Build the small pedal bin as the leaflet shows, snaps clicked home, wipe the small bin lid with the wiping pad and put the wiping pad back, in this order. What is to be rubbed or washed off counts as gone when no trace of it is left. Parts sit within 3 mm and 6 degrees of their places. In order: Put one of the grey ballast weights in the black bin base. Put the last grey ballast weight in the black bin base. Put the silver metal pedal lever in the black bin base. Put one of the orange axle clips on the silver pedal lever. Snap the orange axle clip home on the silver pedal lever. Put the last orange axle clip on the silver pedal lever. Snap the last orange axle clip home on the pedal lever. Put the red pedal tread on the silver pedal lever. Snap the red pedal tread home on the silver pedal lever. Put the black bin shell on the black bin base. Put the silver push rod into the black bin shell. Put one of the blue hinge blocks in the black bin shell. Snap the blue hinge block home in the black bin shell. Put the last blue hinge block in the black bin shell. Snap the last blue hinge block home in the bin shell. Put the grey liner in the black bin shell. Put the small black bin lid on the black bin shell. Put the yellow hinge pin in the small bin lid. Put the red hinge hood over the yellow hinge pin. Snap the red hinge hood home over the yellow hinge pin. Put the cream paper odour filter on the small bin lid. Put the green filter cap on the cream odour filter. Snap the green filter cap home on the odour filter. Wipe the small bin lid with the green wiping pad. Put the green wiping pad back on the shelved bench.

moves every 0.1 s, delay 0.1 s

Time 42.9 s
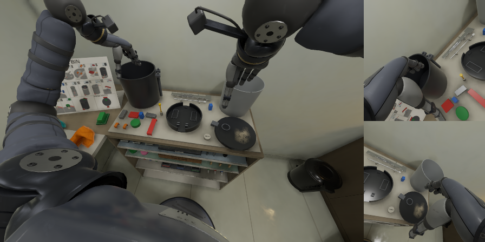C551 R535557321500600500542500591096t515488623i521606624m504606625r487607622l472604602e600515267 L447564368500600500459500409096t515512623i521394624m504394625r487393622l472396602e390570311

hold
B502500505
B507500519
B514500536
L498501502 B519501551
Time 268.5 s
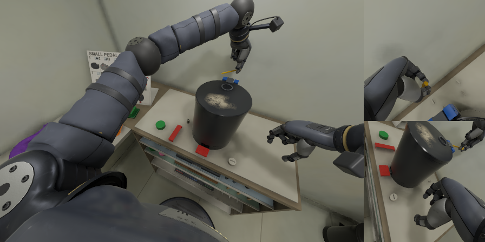C551 R573586290500600500469500595028t515517625i515576626m506544574r490540566l478539560e634538207 L566571378502599490439494421000t515463624i516443625m506455562r490458556l478459551e474540336

L526500478513494511500
L522500473512494511500e533486480
L517500469512494511500
L513501465513494511500
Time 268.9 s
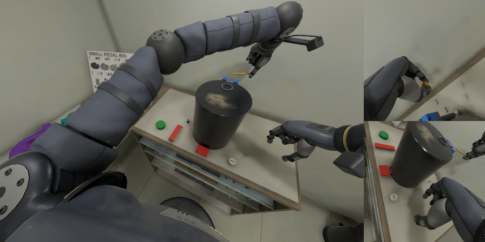C551 R573586290500600500469500595028t515517625i515576626m506544574r490540566l478539560e634538207 L577571368486599509448500415000t515463624i516444625m506455562r490458556l478459551e490534328

L510503461513494511500e527497481
L508505461512494510500e526501481
L505513471508496507500e519507488
L503519484504497504500e511514495
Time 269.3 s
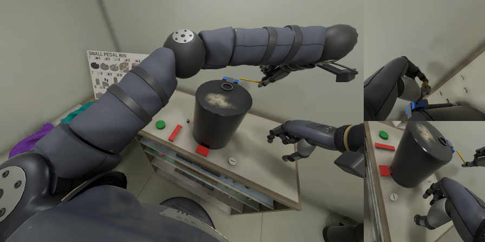C551 R573586290500600500469500595028t515517625i515576626m506544574r490540566l478539560e634538207 L581572352470592525455509411000t515463624i516444625m506455562r490458556l478459551e501532319

L501514494
L500505499500500501500
hold
hold
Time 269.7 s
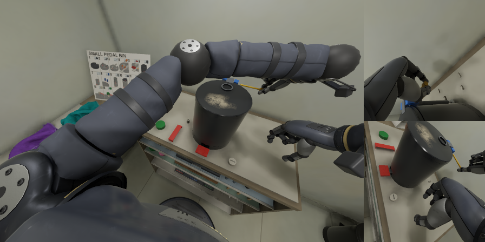C551 R573586290500600500469500595028t515517625i515576626m506544574r490540566l478539560e634538207 L581577350467591527456510411000t515463624i516444625m506455562r490458556l478459551e505535317

L497499501
L494499503501501501500
L493499504
L494499503
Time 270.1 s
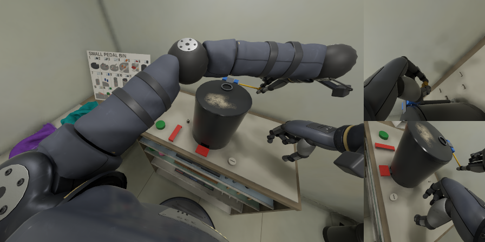C551 R573586290500600500469500595028t515517625i515576626m506544574r490540566l478539560e634538207 L579577350466590528455510411000t515463624i516444625m506455562r490458556l478459551e503535319

L495499502
L496499502
hold
hold
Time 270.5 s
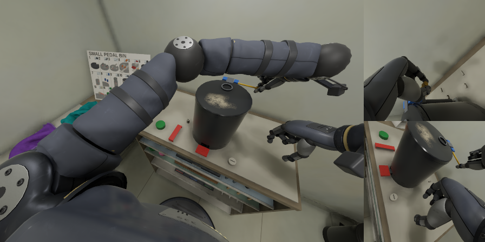C551 R573586290500600500469500595028t515517625i515576626m506544574r490540566l478539560e634538207 L577577351466590528455511411000t515463624i516444625m506455562r490458556l478459551e501535320

hold
L495500502
L491500504
L489500506
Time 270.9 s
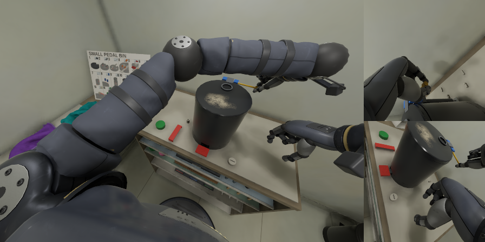C551 R573586290500600500469500595028t515517625i515576626m506544574r490540566l478539560e634538207 L576577352466590528455511411000t515463624i516444625m506455562r490458556l478459551e500535321

L490500505
hold
hold
L498500501
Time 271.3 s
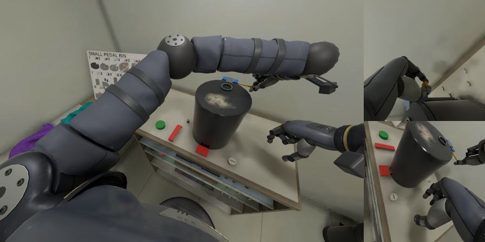C551 R573586290500600500469500595028t515517625i515576626m506544574r490540566l478539560e634538207 L573577353466590528455511411000t516463624i516444625m506455562r490458556l478459551e497535323

hold
hold
L503500499
L507500496
L511499494
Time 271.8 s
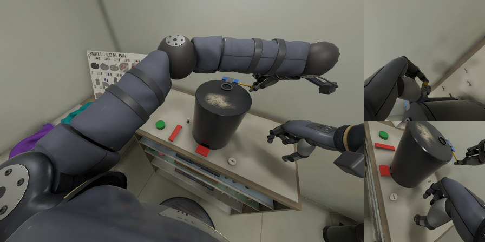C551 R573586290500600500469500595028t515517625i515576626m506544574r490540566l478539560e634538207 L574577353466590528455510411000t515463624i516444625m506455562r490458556l478459551e498535323

L512499493
L511500493
L509500495t502488496i502513495r500499499l500499499
L505500497t502491497i502510496
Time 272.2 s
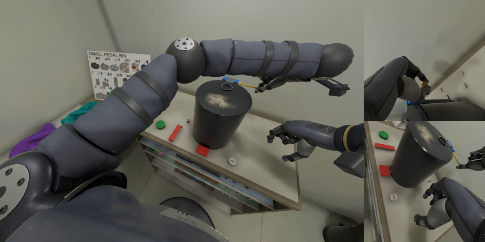C551 R573586290500600500469500595028t515517625i515576626m506544574r490540566l478539560e634538207 L579577351466590528455510411000t515463624i516444625m506455562r490458556l478459551e503536320

hold
hold
hold
L498500502
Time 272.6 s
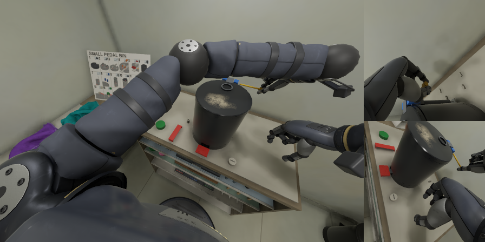C551 R573586290500600500469500595028t515517625i515576626m506544574r490540566l478539560e634538207 L580577350466590528455510411000t516463624i517444625m506455562r490457555l478458550e504536318

L496501504500501500500
L495501504
L495500503
L495499502
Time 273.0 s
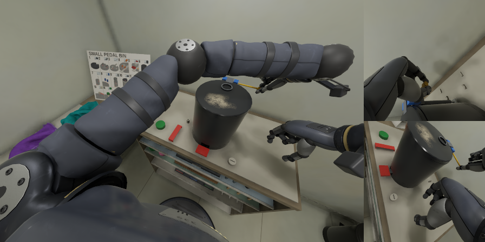C551 R573586290500600500469500595028t515517625i515576626m506544574r490540566l478539560e634538207 L579577351466590528454511412000t516463624i517444625m506455562r490457555l478458550e502536320

L496500501
L498500501
L499500501
hold
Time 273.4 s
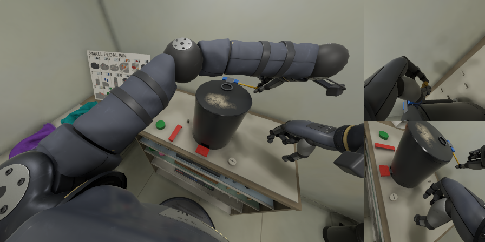C551 R573586290500600500469500595028t515517625i515576626m506544574r490540566l478539560e634538207 L577577352467590528454511412000t516463624i517444625m506455562r490457555l478458550e501536321

hold
L495500502
L491500504e491495505
L489500505
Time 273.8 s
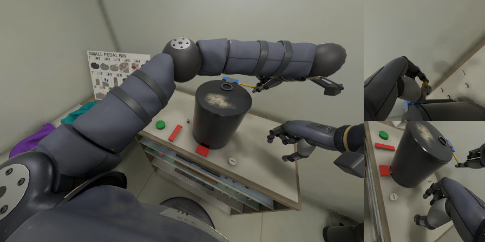C551 R573586290500600500469500595028t515517625i515576626m506544574r490540566l478539560e634538207 L575577353466590528454510412000t516463624i517444625m506455562r490457555l478458550e499535322

L491499505
L495499503
Lt500491497i501507498
L498499501t499490496i501509497
